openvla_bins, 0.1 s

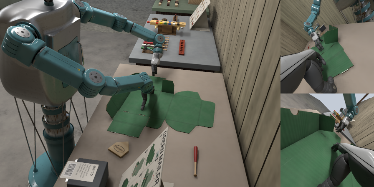R 35 48 1396, 0 83 55, 31 -52 79, 96, tips 15 -37 104, 21 129 107, 4 131 108. L 85 -117 1616, -4 90 42, 10 -42 90, 28, tips 16 -17 107, 16 -77 107, 6 -43 74. Base. Camera 777, 3 -85 -53

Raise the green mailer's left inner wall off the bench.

128 128 128 128 128 128 255 128 128 128 128 128 128 128 128 128 128 128 128 128 128 128 76 128 128 128 128 128 128 128 128 128 128 128 128
